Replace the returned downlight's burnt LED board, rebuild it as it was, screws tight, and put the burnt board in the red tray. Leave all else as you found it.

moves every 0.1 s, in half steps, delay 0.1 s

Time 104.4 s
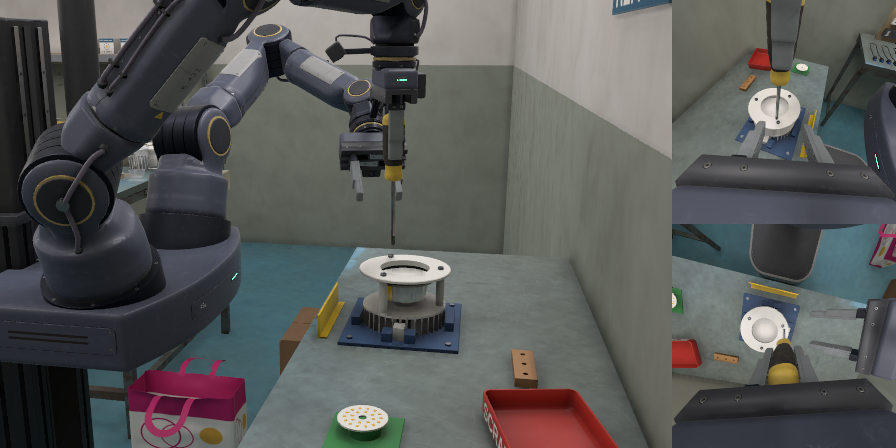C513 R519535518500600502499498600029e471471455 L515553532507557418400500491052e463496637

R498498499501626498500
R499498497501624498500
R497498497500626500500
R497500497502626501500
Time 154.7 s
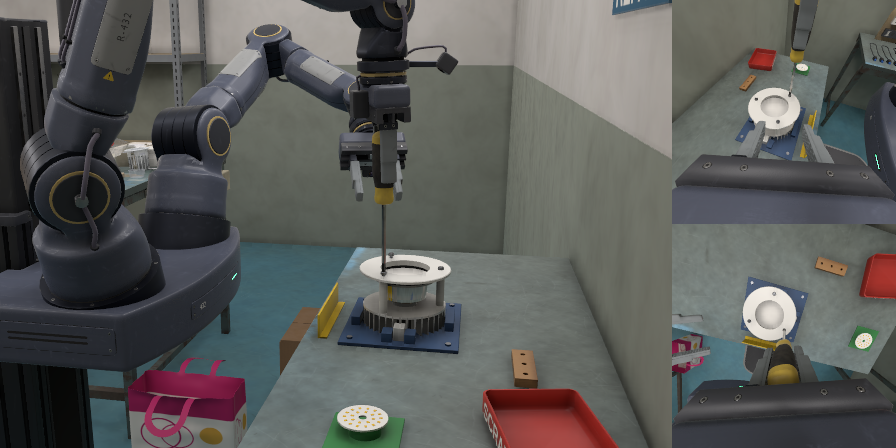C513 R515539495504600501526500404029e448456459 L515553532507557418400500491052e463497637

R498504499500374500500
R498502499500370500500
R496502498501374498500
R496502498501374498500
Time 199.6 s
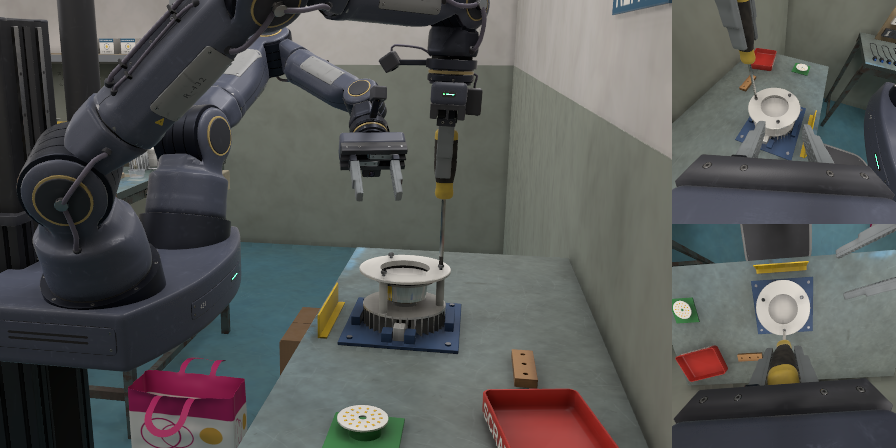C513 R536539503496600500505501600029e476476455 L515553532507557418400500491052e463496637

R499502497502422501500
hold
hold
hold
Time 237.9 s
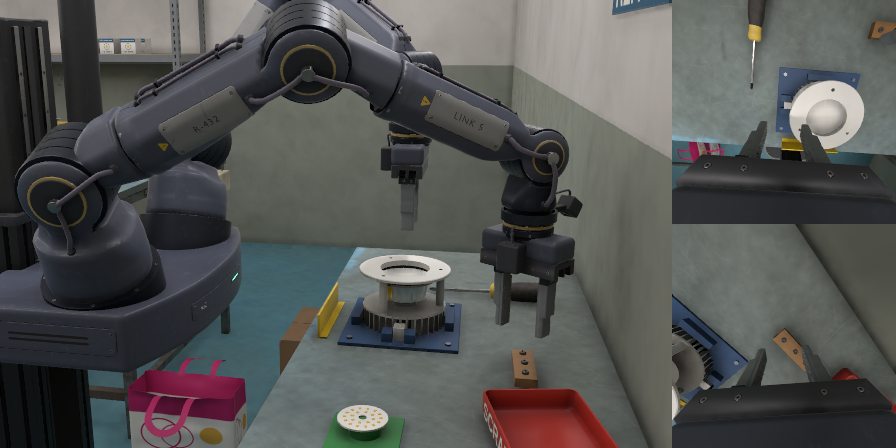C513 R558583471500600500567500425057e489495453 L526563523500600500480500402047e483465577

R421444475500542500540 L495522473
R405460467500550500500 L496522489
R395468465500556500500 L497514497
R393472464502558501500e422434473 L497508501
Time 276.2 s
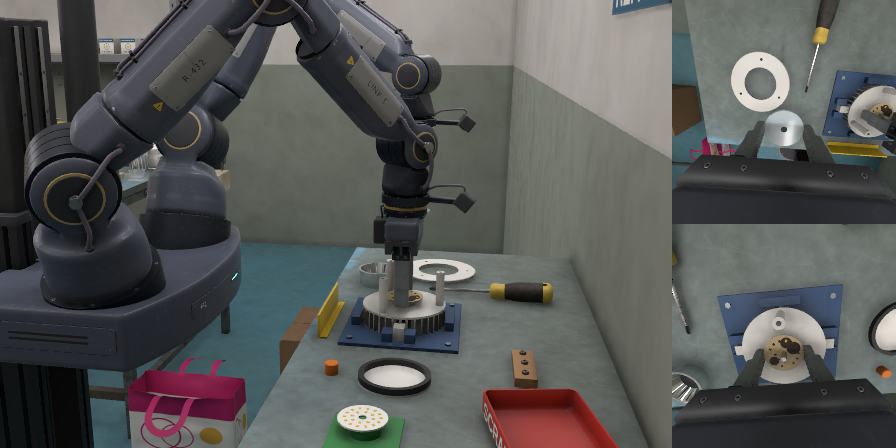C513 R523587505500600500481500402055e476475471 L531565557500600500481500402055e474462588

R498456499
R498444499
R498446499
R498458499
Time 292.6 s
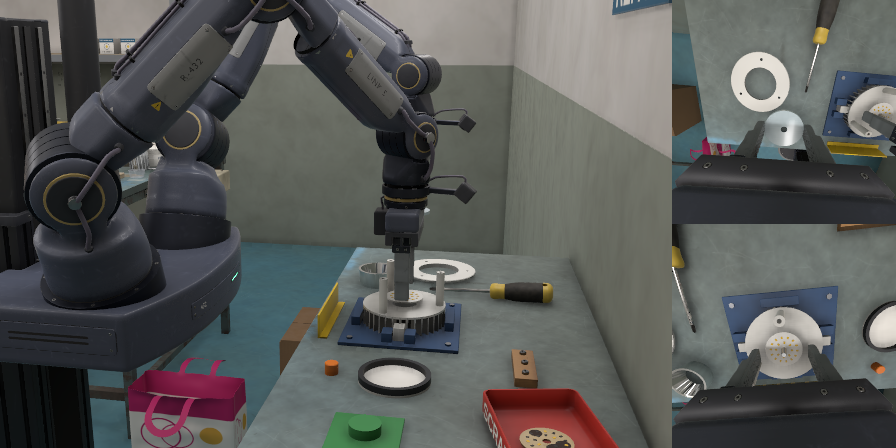C513 R523582505500600500481500402068e475474470 L531565557500600500481500402055e474462588

R487412481500500500464 L495500487
R477434465 L493502464
R461462442 L488504435
R446482418 L485506414
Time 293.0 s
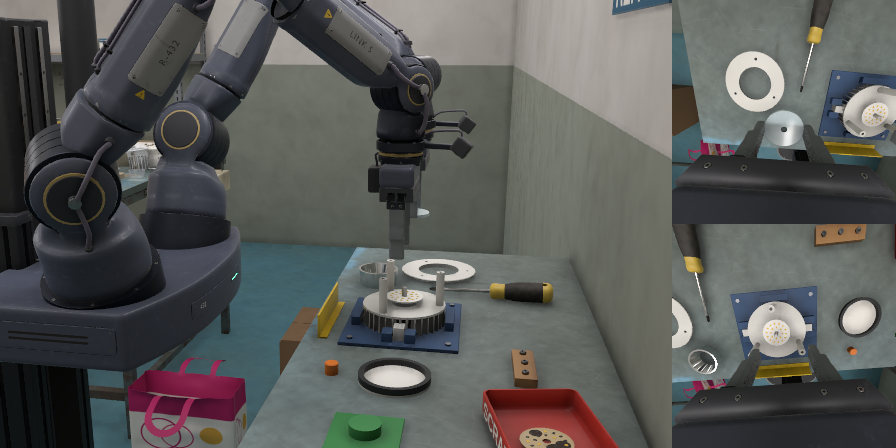C513 R520566500501600500481500402068e466466464 L531565552500600500481500402055e475462587

R435494402 L482508401
R431498397 L481508394
R432508400 L480508391e531514448
R437520407 L481508394
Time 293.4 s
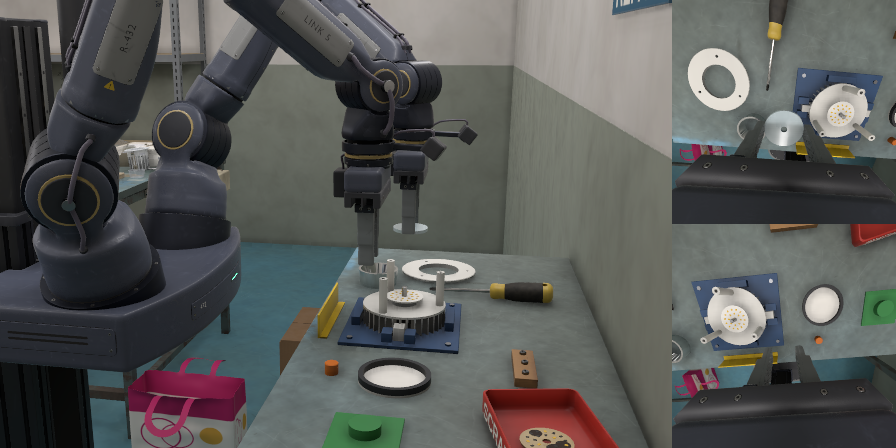C513 R506565478501600501481501402032e450459450 L527567529500600501481500402055e481464575

R445542419 L481510399
R460564439 L483508408498502499500
R472574461 L487516423
R484568482 L490526445
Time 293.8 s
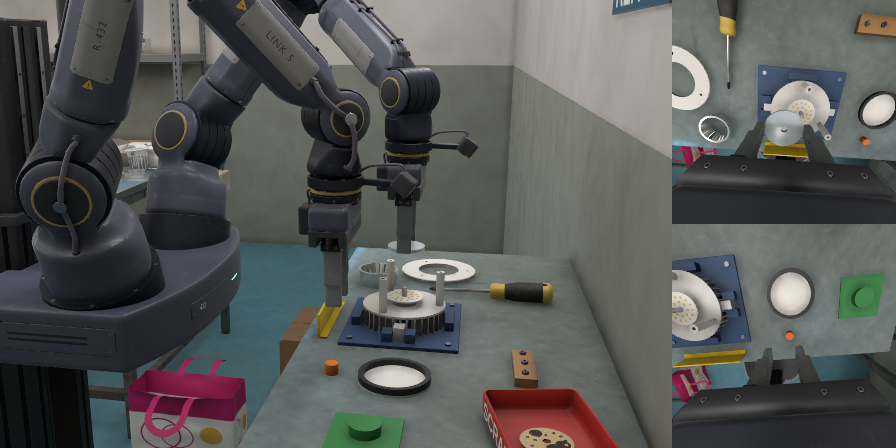C513 R497575465500600500481500402032e447459445 L524569511500600500480500402055e485467566

R494550495 L493536468
R497530501 L496542485
R497512501 L499536497
R499504502 L499522502
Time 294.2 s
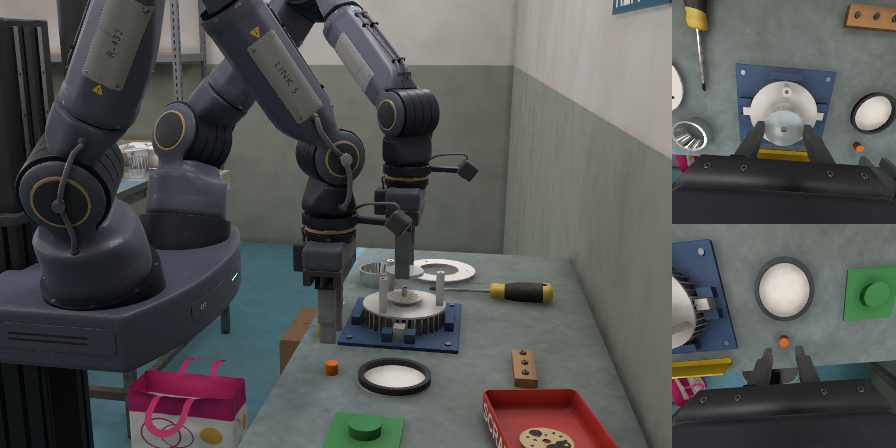C513 R496585464500600500481500402032e454462445 L523577505500600500480500402055e489470558

R499502502
hold
hold
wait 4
R498500504 L498500504
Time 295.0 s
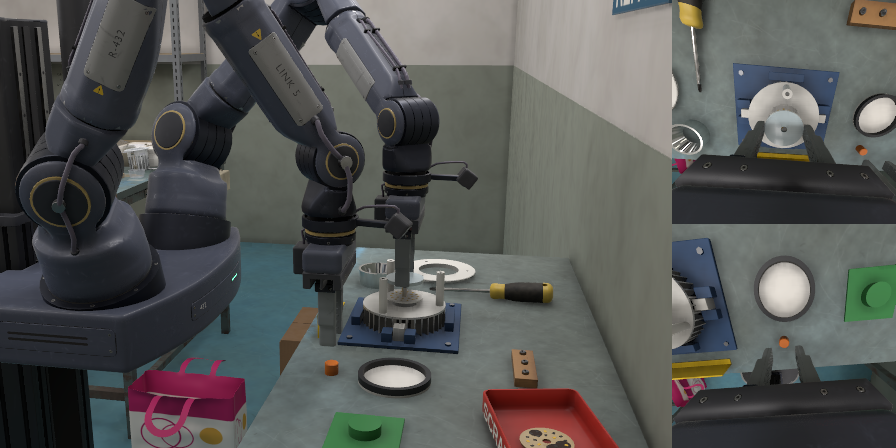C513 R496585464500600500481500402032e455462446 L523579505500600500480500402055e490472557

hold
hold
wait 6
L498500499500498500500
L498504499
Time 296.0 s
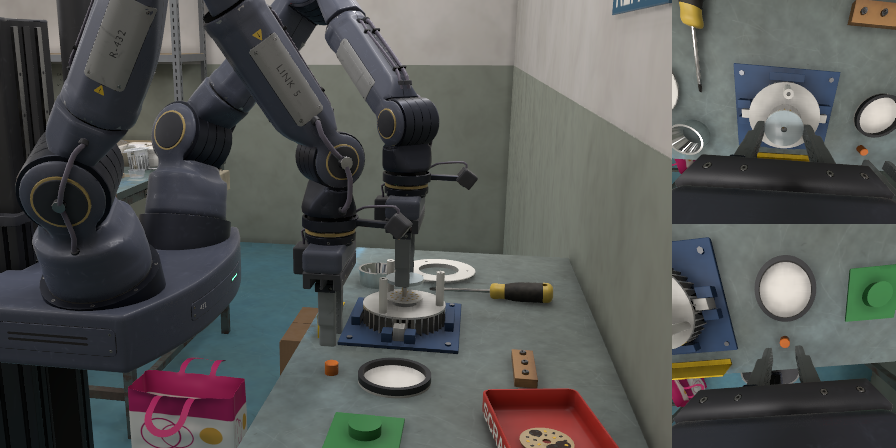C513 R496586464500600500481500402032e455462446 L523579505500600500481500402055e490472557

L498510499
L498512499
L497514501
L497514501
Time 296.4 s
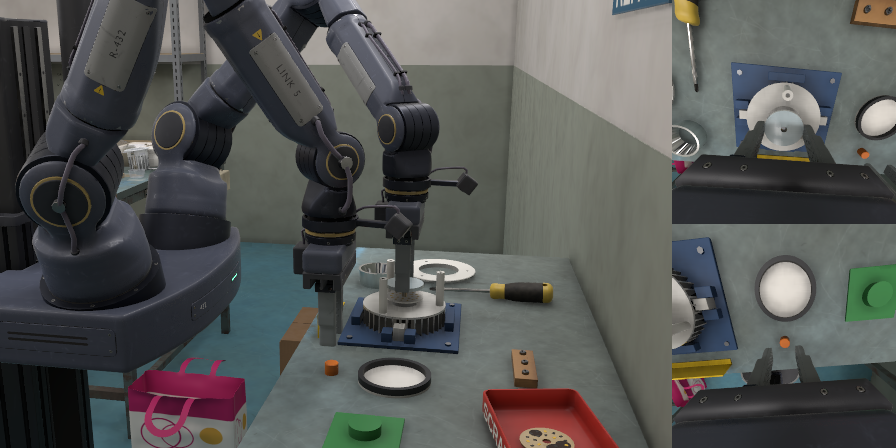C513 R496586464500600500481500402032e455462446 L523582505500600500481500402055e491472556

L497514501
L499514502
L499510502
L497506501
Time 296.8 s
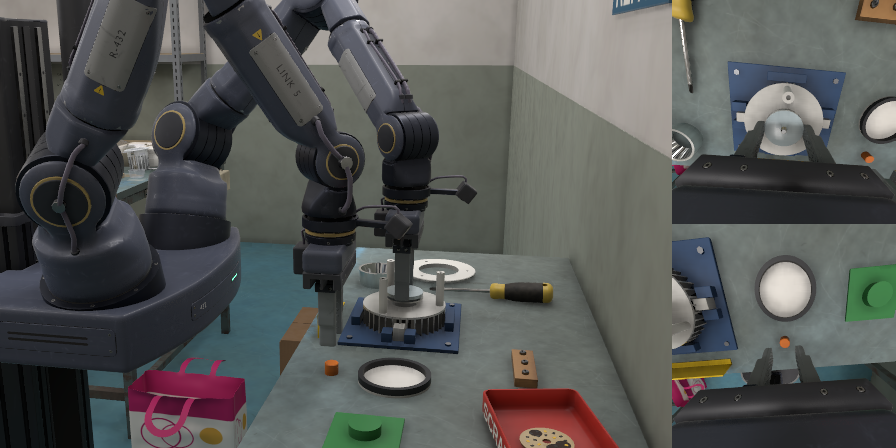C513 R496586464500600500481500402032e455462446 L523585505500600500481500402055e492474555

hold
hold
hold
R498516499 L500500500500500500513
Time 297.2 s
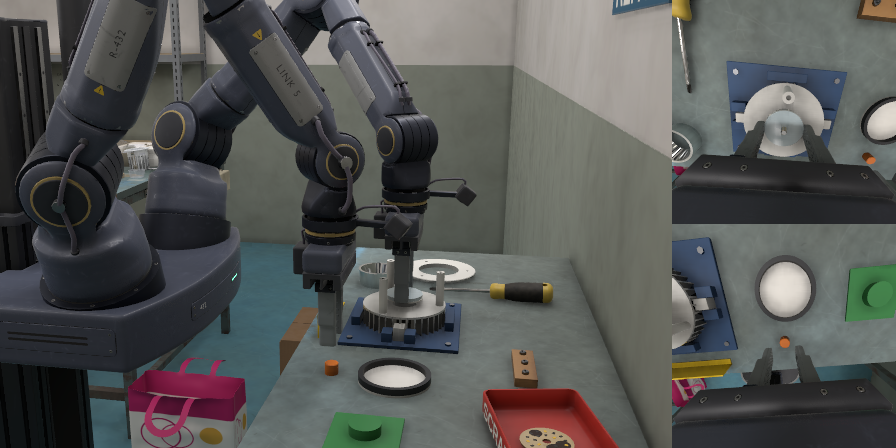C513 R496585464500600500481500402032e455462446 L523585505500600500481500402055e492474555

R498534499
R498544499
R498540499
R498530499
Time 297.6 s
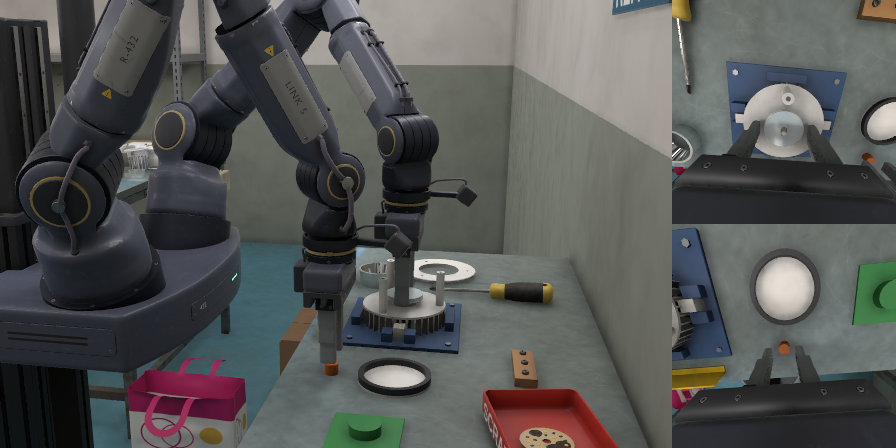C513 R496592464500600500481500402032e460465447 L523585505500600500481500402068e492474555

R497520501500500500468 L497494501
R499510502 L497470501
L497442503
L497420507
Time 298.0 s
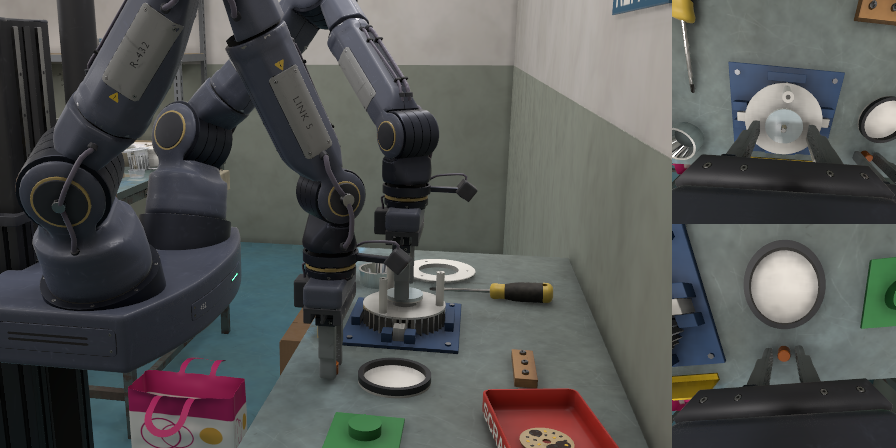C513 R496596464500600500481500402030e464468448 L523582505500600500481500402068e491473555

L495416515500500500514
L495428535
L491454558
L487478586
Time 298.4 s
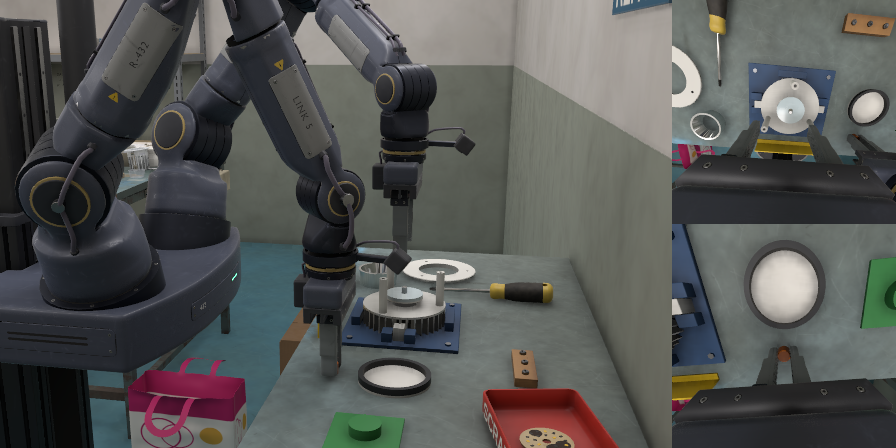C513 R496596464500600500481500402017e464468448 L522566512500600500481500402073e483465565

R497498501 L485490610e466478574
R497486501 L482498620e460482576
R497472501 L481502621
R498464499 L482510611
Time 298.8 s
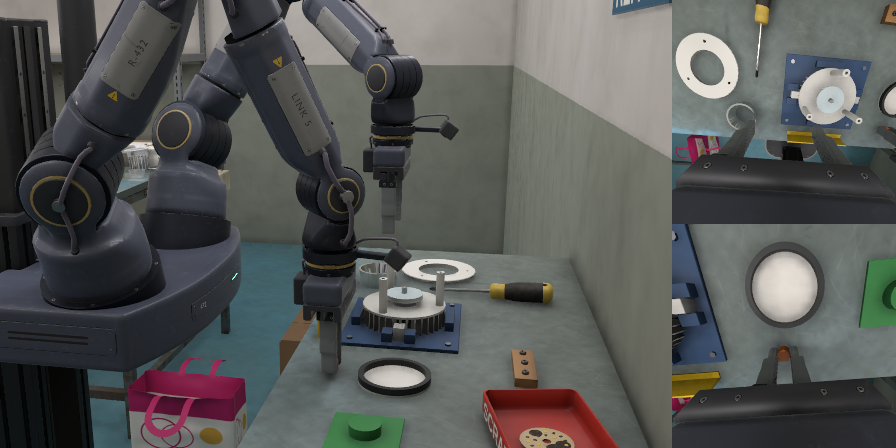C513 R496595464500600500481500402017e464467448 L519565532500600499481499402082e476461577

R500464500 L484522605
R500476500 L487546585
L490564559
L494568532
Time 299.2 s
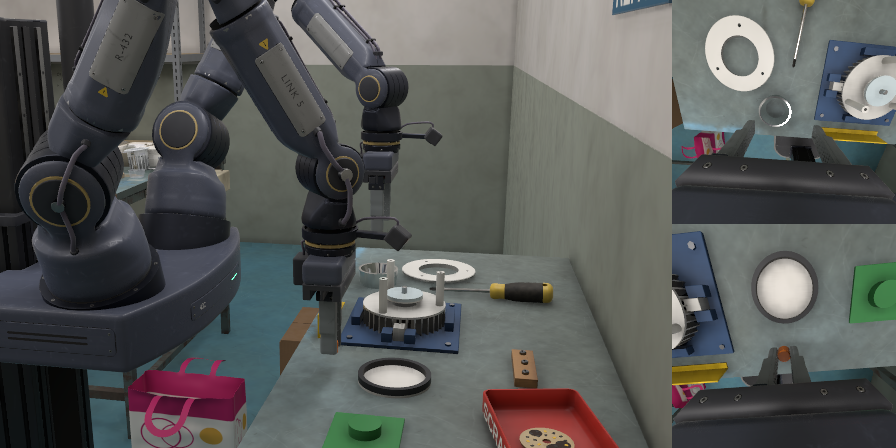C513 R496589464500600500481500402017e458464446 L516574553500600499481499402082e471461587

L497560516
L497538505
L497520501
L498508499
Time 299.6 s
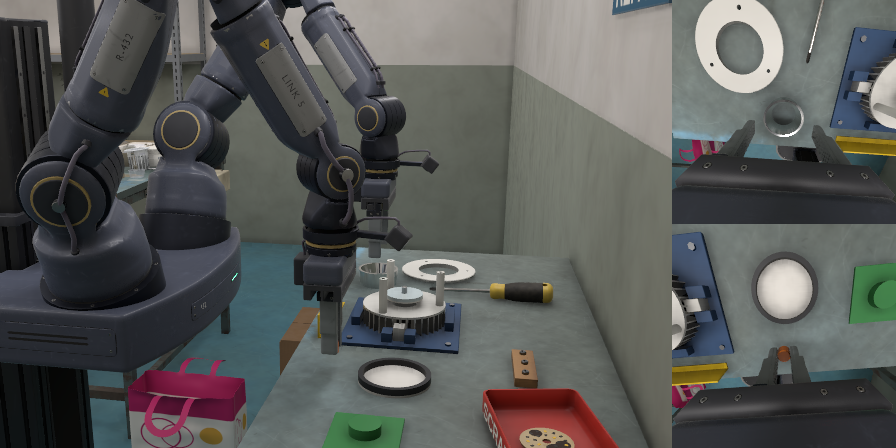C513 R496589464500600500481500402017e458464446 L516582555500600500481500402082e476463586

L498504499
hold
hold
R499474502
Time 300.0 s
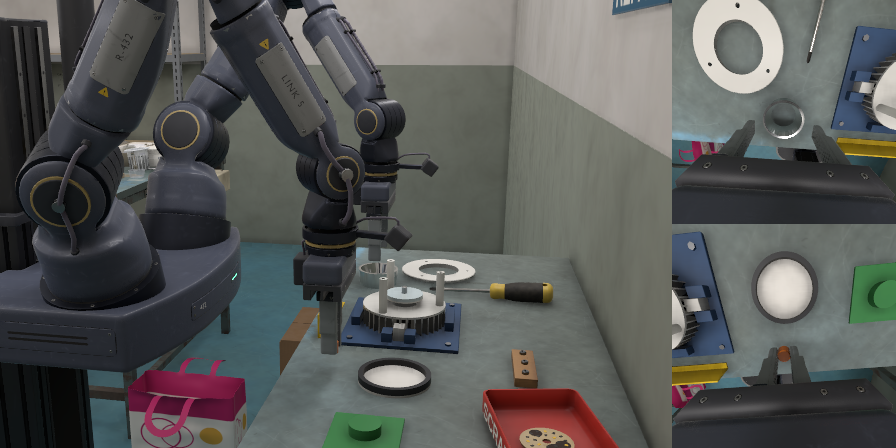C513 R496589464500600500481500402017e458464446 L516583555500600500481500402082e477464586

R500448504
R507426514
R514424526
R530432545
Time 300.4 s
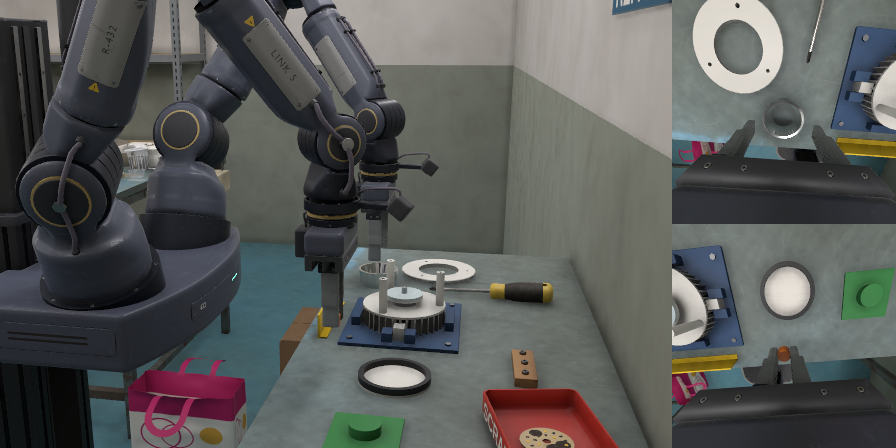C513 R498576467500600500481500402017e449459446 L516583555500600500481500402082e477464586

R540452562
R550474578
R556488588
R557496590e561524544
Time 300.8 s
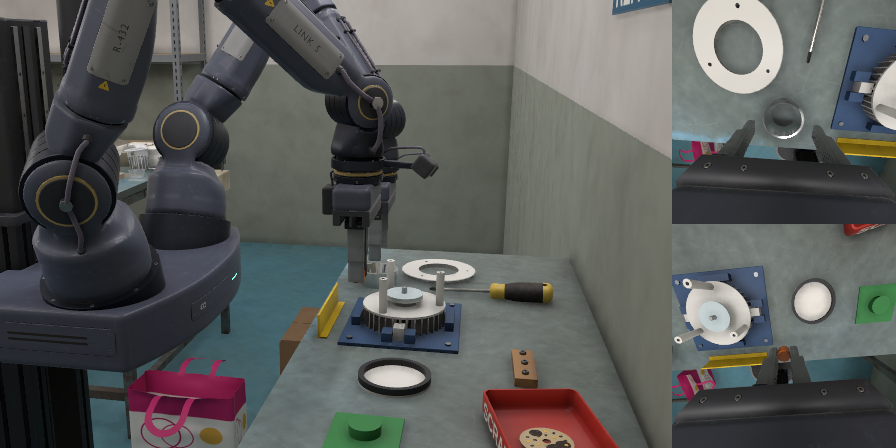C513 R506569479500600500481500402017e452459450 L516583555500600500481500402082e477464586

R557498590
R554500584
R547504575
R538514557
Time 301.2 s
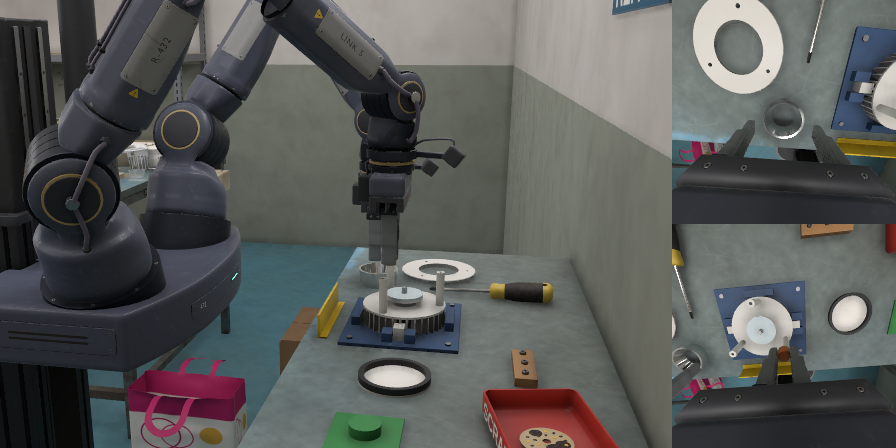C513 R519569499500600500481500402017e466466463 L516583555500600500481500402082e477464586

R526528539
R512538521
R503540508
R500530500
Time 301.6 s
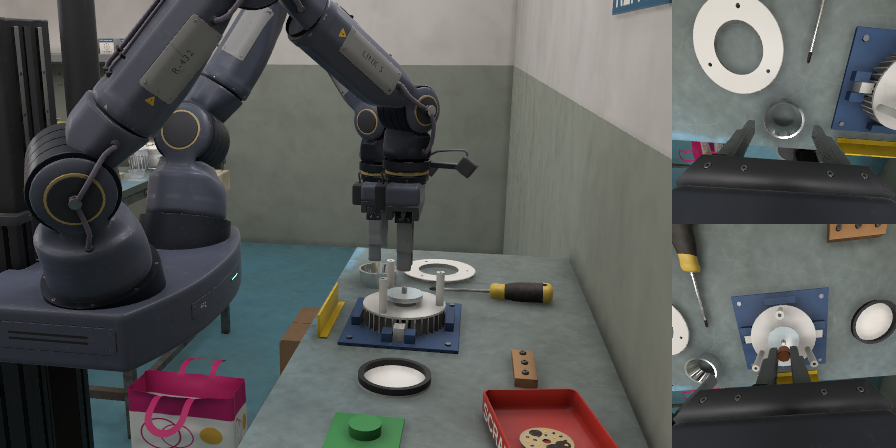C513 R523576505500600500481500402017e472471468 L516583555500600500481500402082e477464586

R499516497
hold
hold
hold
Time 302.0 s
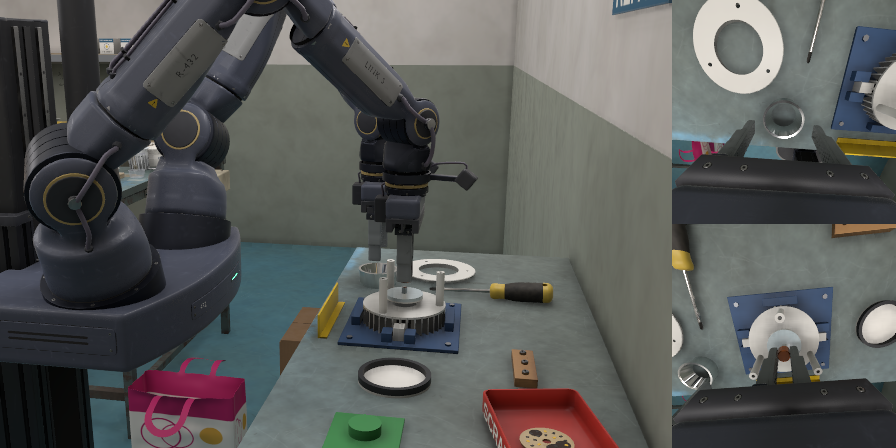C513 R523579505500600500481500402017e473472468 L516583555500600500481500402082e477464586

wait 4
R497498497
hold
R498498499
hold
hold
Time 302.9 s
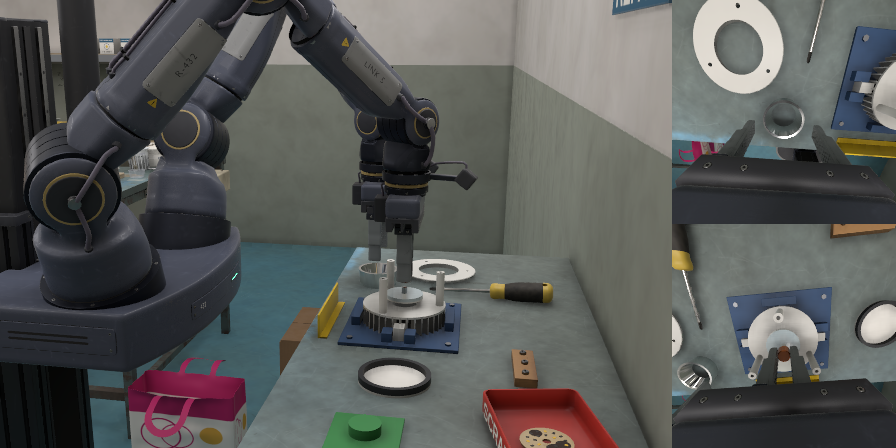C513 R523579505500600500481500402017e473472468 L516583555500600500481500402082e477464586

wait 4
R498502499
R497506501
R497510501
R498512499
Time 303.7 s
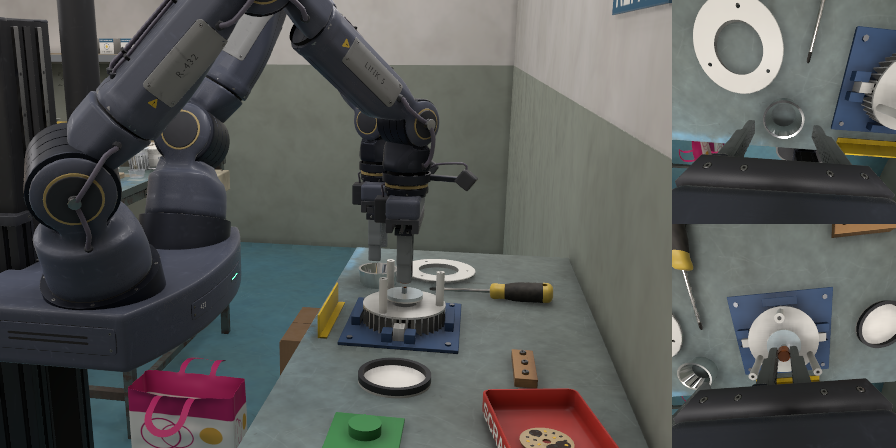C513 R523579505500600500481500402017e473472469 L516583555500600500481500402082e477464586

R498512499
R498512499
R498514499
R498514499
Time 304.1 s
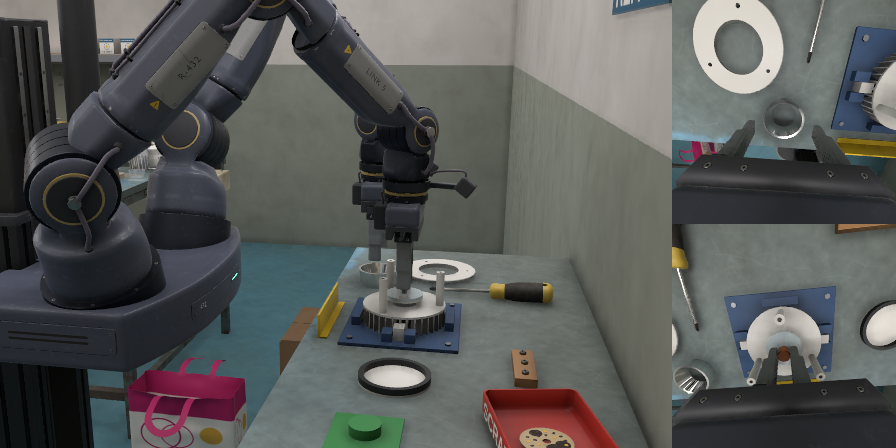C513 R523582505500600500481500402017e474473469 L516583555500600500481500402082e477464586

R498512499
R498516499
R498518499
R498522499
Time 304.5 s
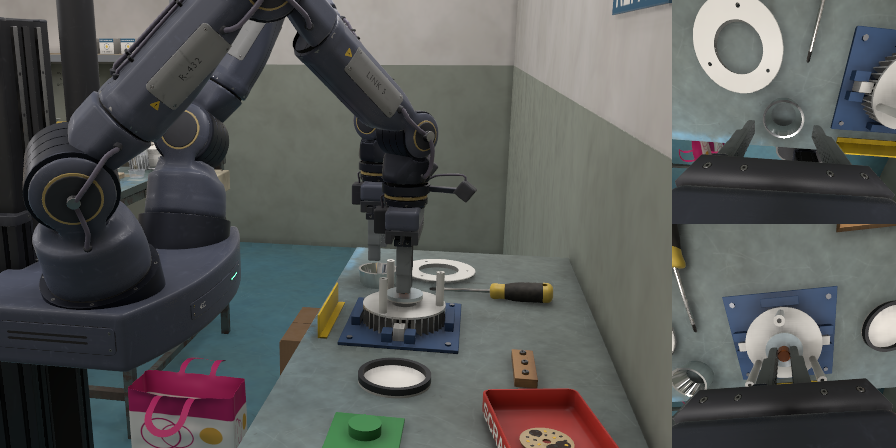C513 R523583505500600500481500402017e475474470 L516583555500600500481500402082e478464586

hold
hold
R496514498
R496508498
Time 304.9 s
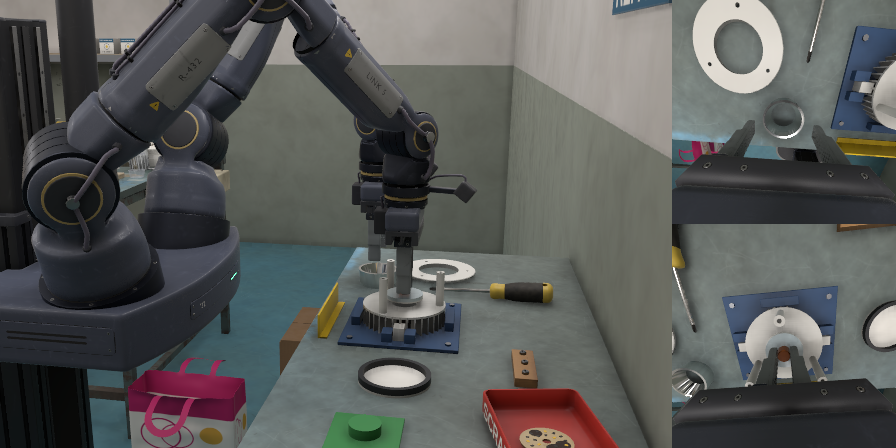C513 R523583505500600500481500402017e475474470 L516583555500600500481500402082e478464586

R496502498
R496496498
hold
hold
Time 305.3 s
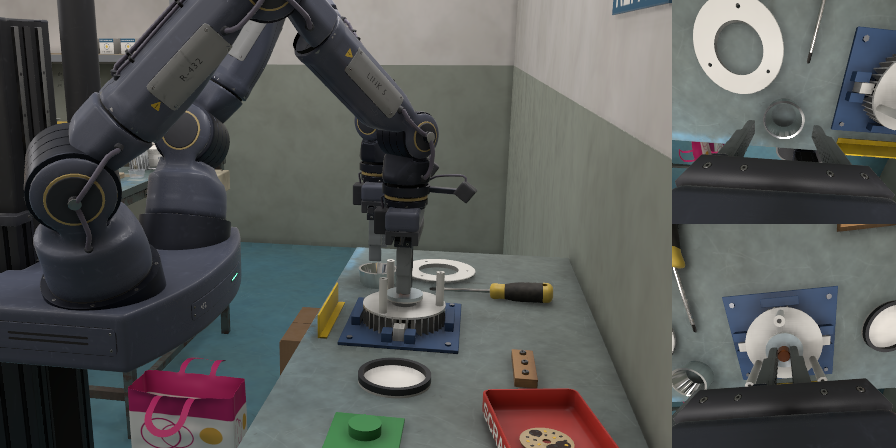C513 R523583505500600500481500402017e475474469 L516583555500600500481500402082e477464586

R498494499
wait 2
R498496499500500500515 L497518501
L497536501
L497544501
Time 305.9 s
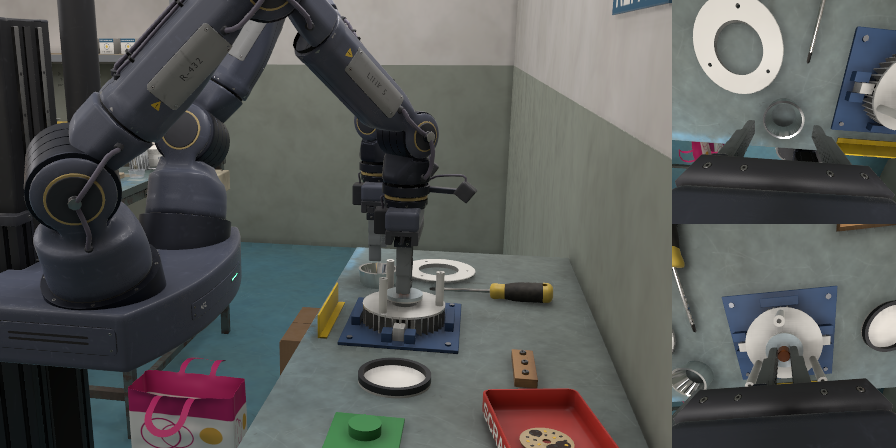C513 R523583505500600500481500402017e475474469 L516584555500600500481500402082e478464585

L498540499
L496532498
R498494499 L498522499501500498486
R498472499 L498512499
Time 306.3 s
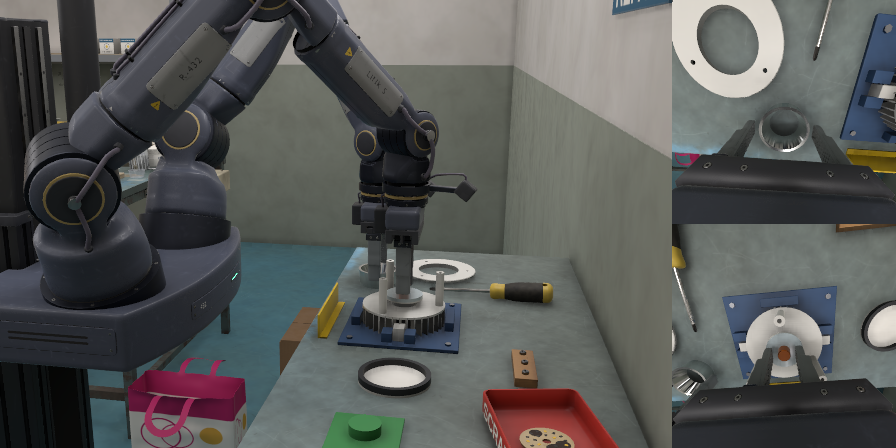C513 R523583505500600500481500402032e475473469 L516593555500600500481500402082e485468583

R496448498
R495430491
R495428482500500500540
R494440460500500500540 L498498499500500500497
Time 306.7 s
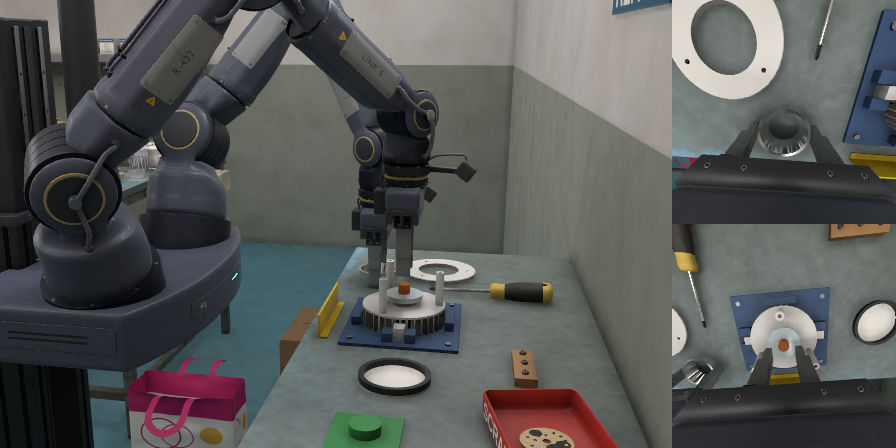C513 R523574504500600500481500402032e471470467 L516595555501600500481500402069e486469582

R489462438500500500540
R484480411500500500540
R481492394500500500540 L498496499
R482502386500500500540 L498484499
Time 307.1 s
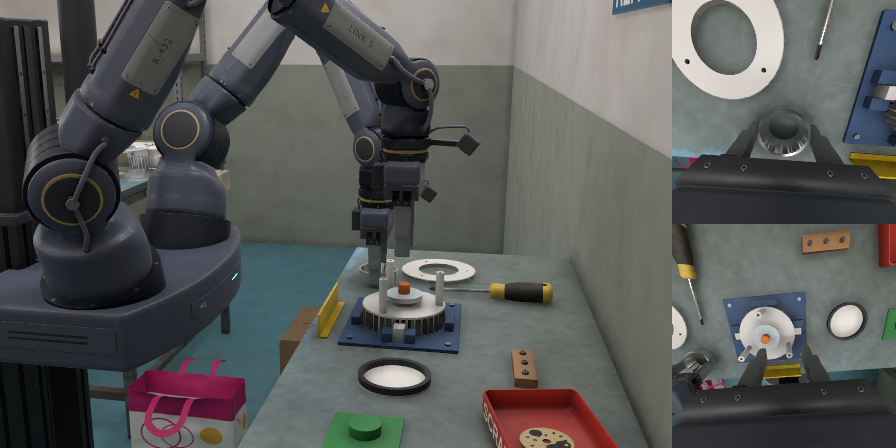C513 R521565493500600500481500402056e463464459 L516595555500600500481500402069e486469582

R483506389500500500535 L498472499
R482520395 L498464499
R483536408 L497464501
R489560429 L500476500
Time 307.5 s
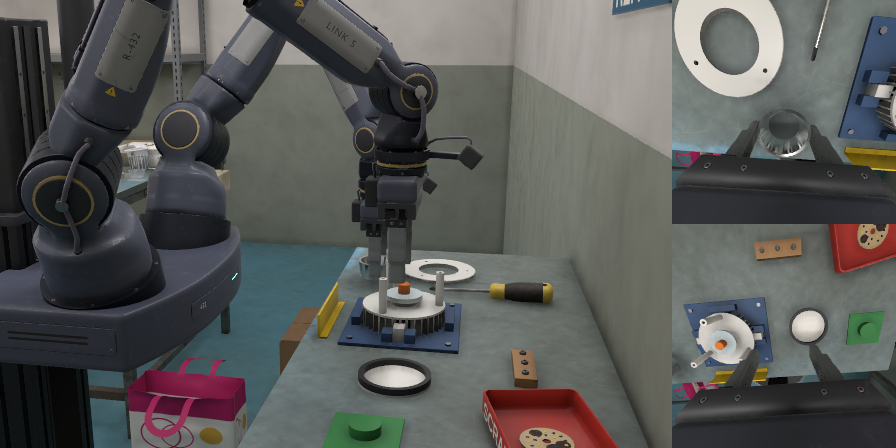C513 R518568467500600501481501402072e457463446 L516589555500600500481500402069e481466584

R492576450 L498490499
R495574473
R496556489498500499500
R496534498
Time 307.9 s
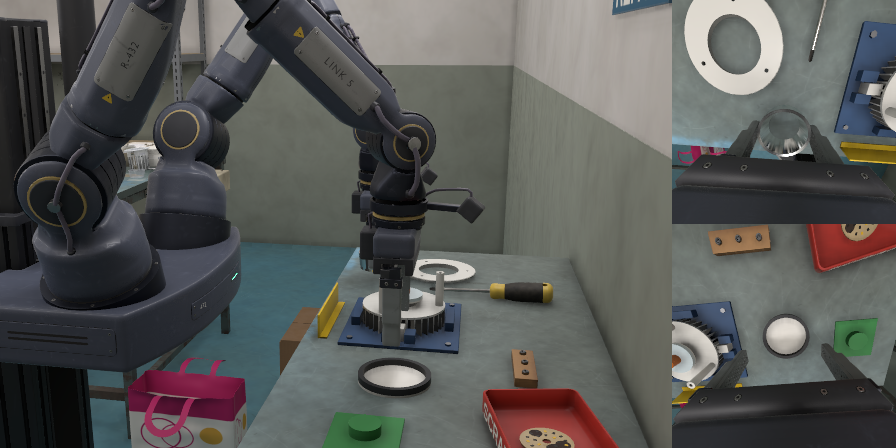C513 R517581458500600501481501402105e462467444 L516587555500600500481500402069e480465584

R497518501
R498508499
R500504500
hold
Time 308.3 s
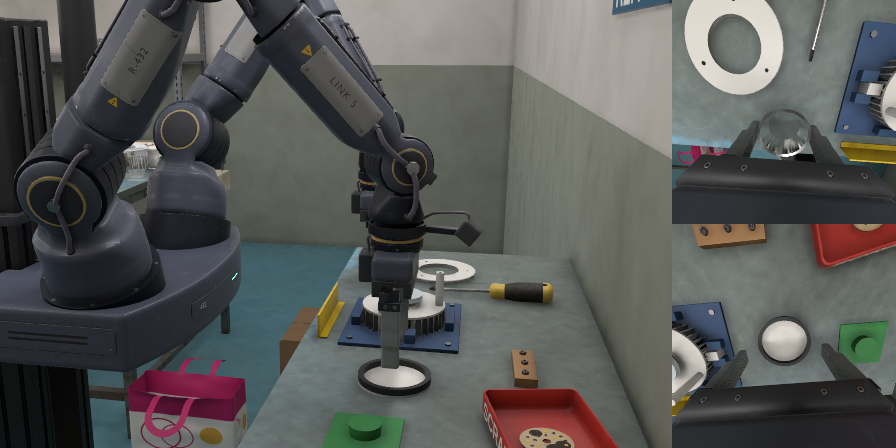C513 R516586458500600500481500402105e465469444 L516587555500600500481500402069e480465584

hold
hold
L498472499
L500444496
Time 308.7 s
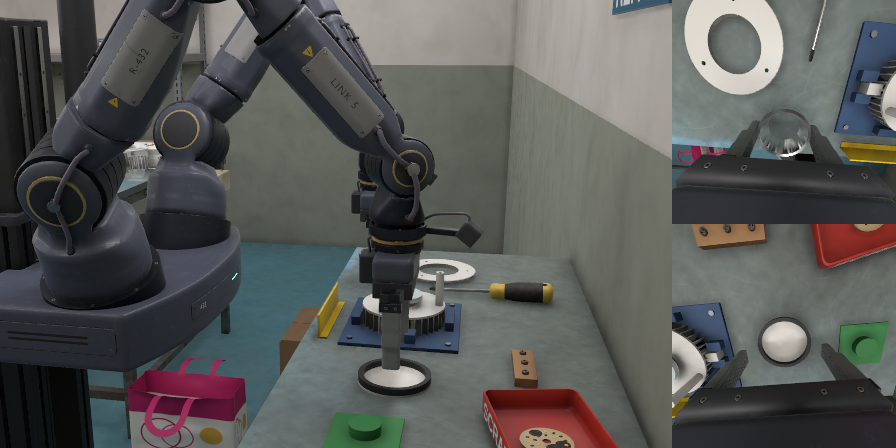C513 R517586458500600500481500402105e465469444 L516587555500600500481500402069e480465584

L502424481
L503420464
R498500499 L506434439
L510452416
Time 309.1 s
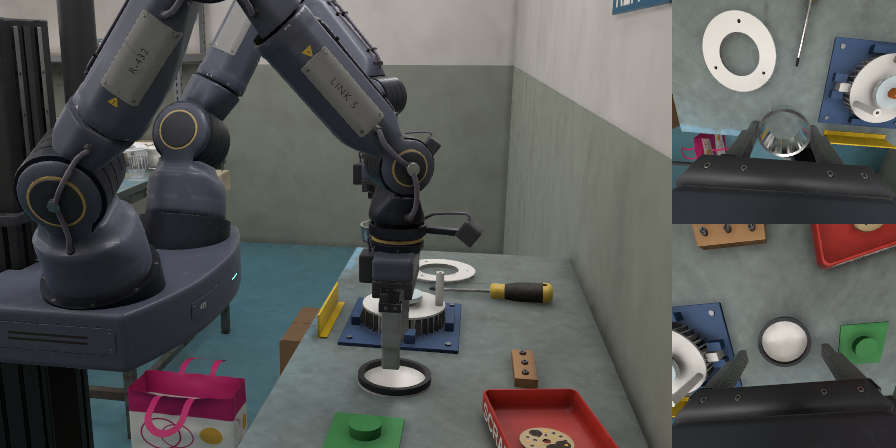C513 R516586458500600500481500402105e465469444 L517572550501600500481500402069e472460586

L511476399e536512460
Re502504492 L514490390
L514498388
L514500390
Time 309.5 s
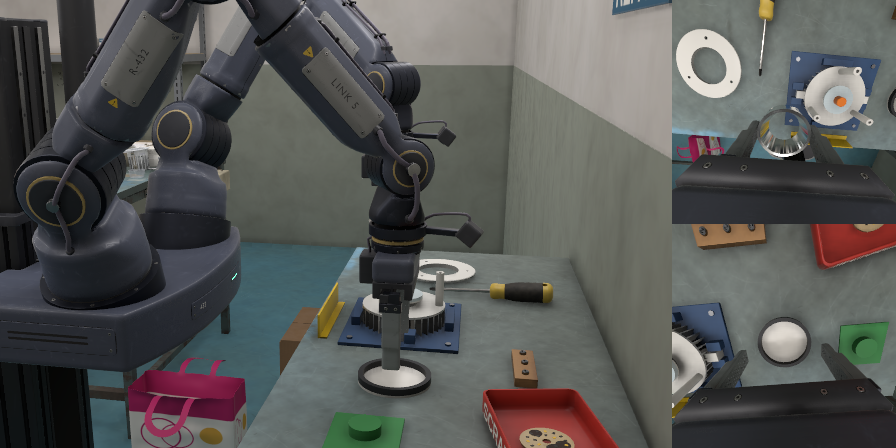C513 R517586458500600500481500402105e465470444 L520567529500600500481500402069e477462578

L511502399
L509506414
L507522442
L503540464
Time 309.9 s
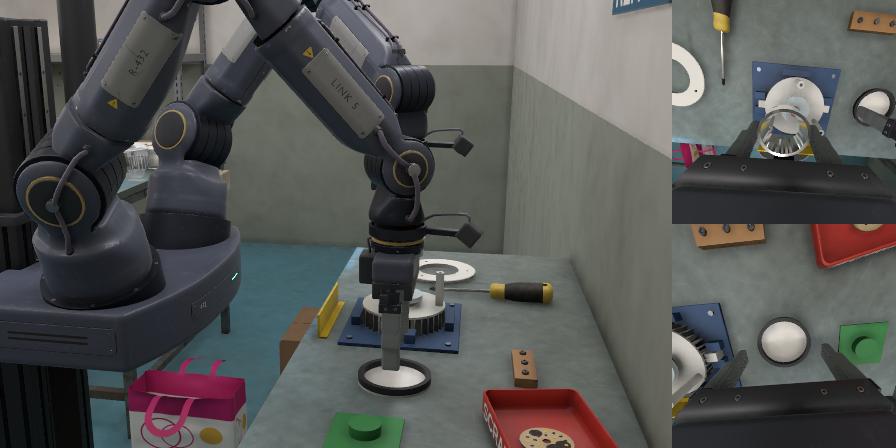C513 R516586458500600500481500402105e465470443 L522569509500600501481501402069e485466564

L501550483
L500548496
L497532501
L499514502
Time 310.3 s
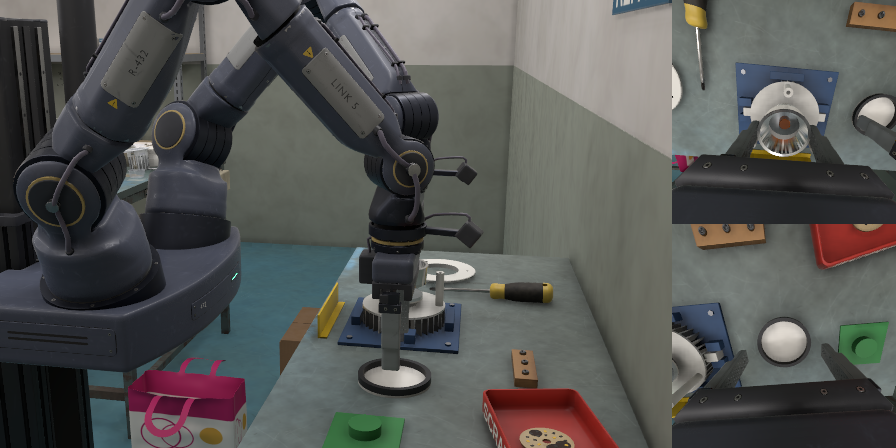C513 R516586458500600500481500402105e465470443 L523579505500600500481500402069e490471557

hold
L499500502
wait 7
L496502498
L496506498
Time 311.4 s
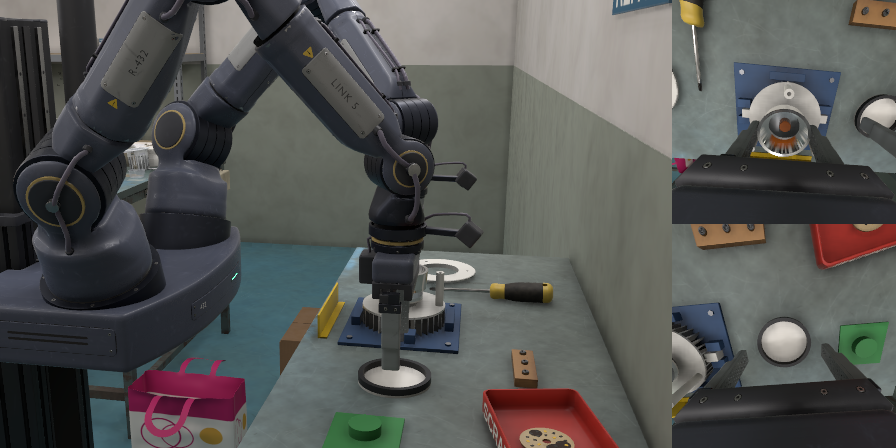C513 R516586458500600500481500402105e465470443 L523580505500600500481500402069e490472557

L496510498
L497512501
L497512501
L499510502
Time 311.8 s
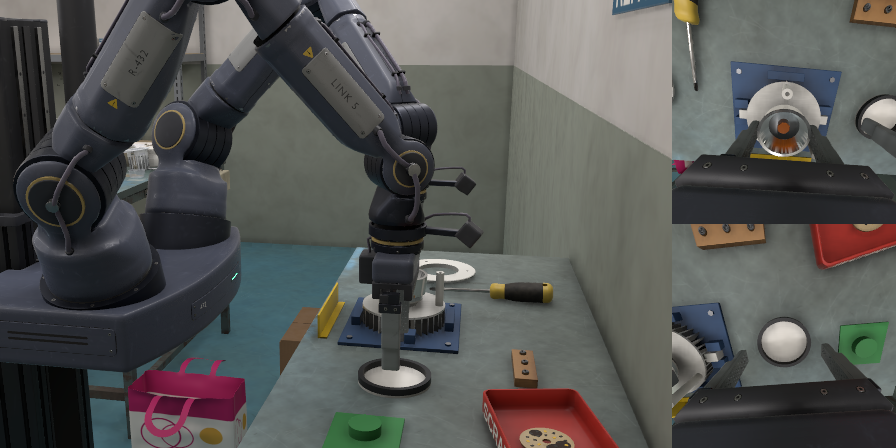C513 R516586458500600500481500402105e465470443 L523582505500600500481500402069e491473556

hold
hold
R497516501 L497500501500498500513
R496536500
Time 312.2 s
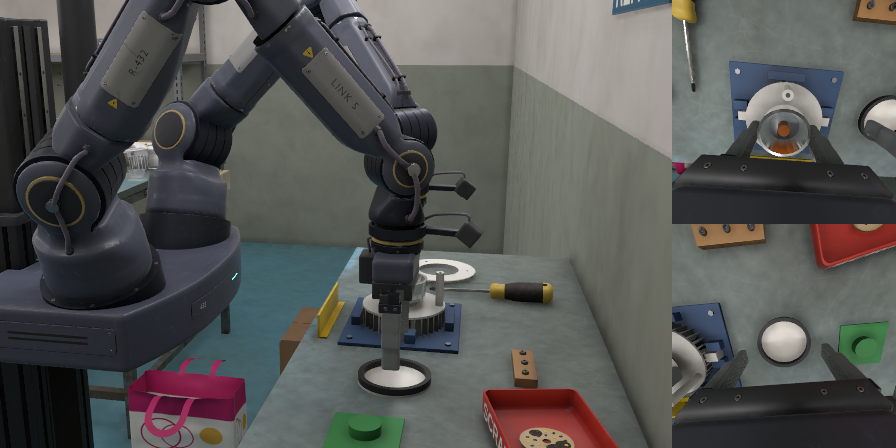C513 R516586458500600500481500402105e465470443 L523583505500600500481500402069e491473556

R496544500
R497540501
R497532501
R497522501500500500484 L499494502
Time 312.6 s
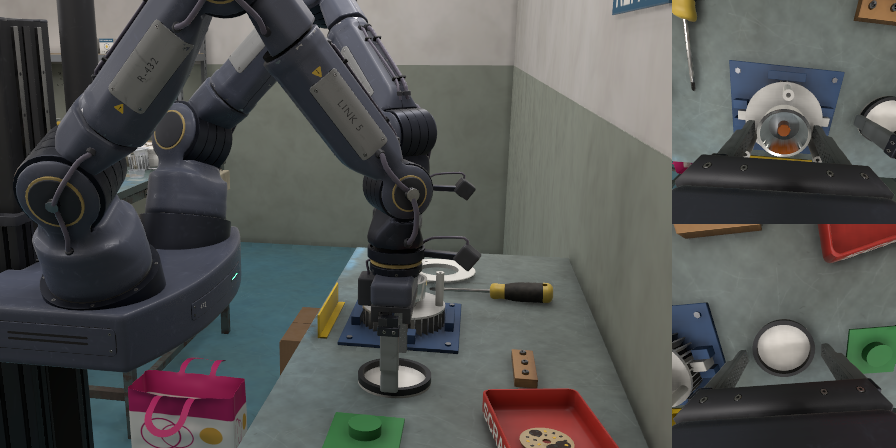C513 R516595458500600500481500402105e470474444 L523583505500600500482500402082e491473555

L499472502
R499502502 L499448502
L499432506
L502426514500500500465
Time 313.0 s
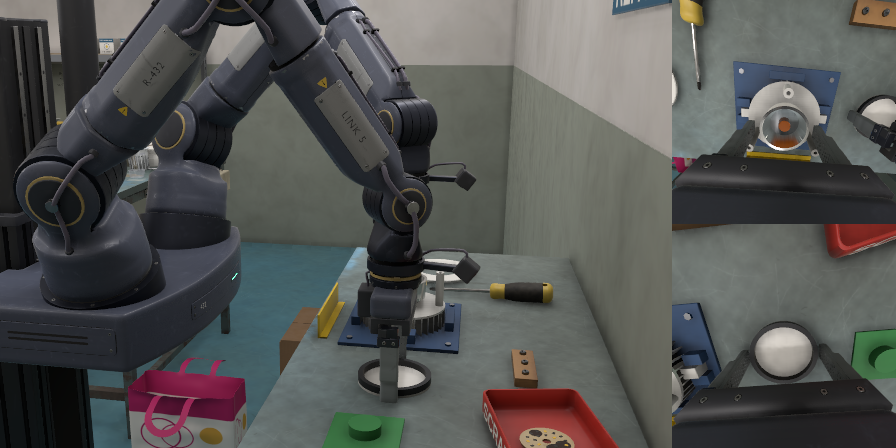C513 R516597458500600500481500402092e472475444 L523578505500600500482500402082e489471557

R498502499500500500495 L509440533
L517458554
L527478581
R498500499 L531492596
